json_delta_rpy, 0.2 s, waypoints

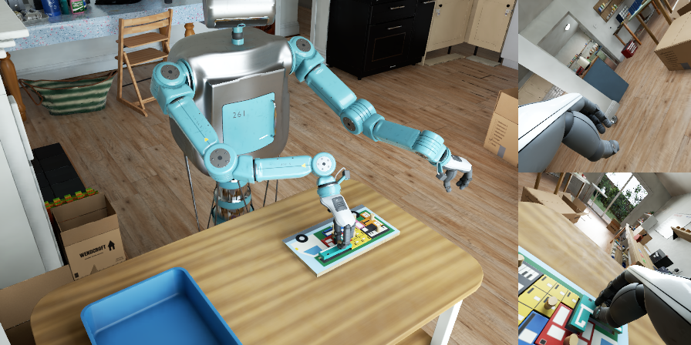R 598 12 851, 4 -3 -100, 99 -17 5, 4, tips 15 37 124, 21 53 126, 4 58 125. L 634 449 895, -6 22 -97, -33 -92 -19, 25, tips 15 -27 124, 22 -67 125, 4 -67 126. Base. Camera 1288 -710 1706, -71 46 -54, 54 84 0

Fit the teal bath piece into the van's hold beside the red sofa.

{"right": {"position": {"x": 0.0, "y": 0.0, "z": -6.0}, "rotation": {"roll": 1.4, "pitch": 1.1, "yaw": 0.7}, "grip": 0.00, "thumb": {"thumb_x": 0.1, "thumb_y": 3.7, "thumb_z": -0.6}, "index": {"index_x": -0.6, "index_y": -2.0, "index_z": -0.8}, "middle": {"middle_x": -0.2, "middle_y": -2.8, "middle_z": -1.0}}, "left": {"position": {"x": -0.4, "y": -0.1, "z": -0.9}, "rotation": {"roll": 0.2, "pitch": -0.1, "yaw": 0.0}, "thumb": {"thumb_x": -0.2, "thumb_y": 0.3, "thumb_z": -0.1}, "index": {"index_x": 0.0, "index_y": 0.6, "index_z": 0.0}, "middle": {"middle_x": 0.0, "middle_y": 0.5, "middle_z": 0.0}}, "base": {"forward": 0.0, "left": -0.3, "turn_left": 0.0}}
